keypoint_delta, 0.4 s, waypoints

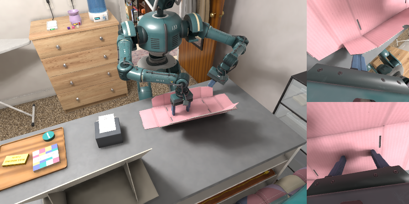R 126 790 807, 0 100 -1, -94 0 -34, 76. L 308 754 969, -42 91 3, -83 -40 39, 0. Base. Camera 805, -2 66 75, 100 3 0

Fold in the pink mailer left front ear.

R499518500503500504495500499 L490491462470480477478490487 B500500500
